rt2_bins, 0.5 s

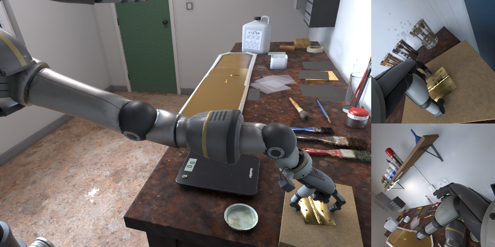R 467 118 511, -8 98 -16, 100 8 0, 81, tips 13 -10 103, 18 89 104, 3 90 105, -11 90 102, -24 88 86. L 787 259 23, 0 0 -100, -98 -18 0, 40, tips 12 -4 97, 13 -75 97, 6 -37 54, -9 -35 48, -19 -35 44. Camera 661 -194 481, -30 83 -48, 95 30 -8

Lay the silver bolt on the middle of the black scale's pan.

0 128 128 128 128 128 128 0 128 128 128 128 128 128 128 128 128 128 128 128 128 128 128 122 134 147 128 128 128 127 128 127 127 128 128 128 128 128 132 128 127 130 129 130 130
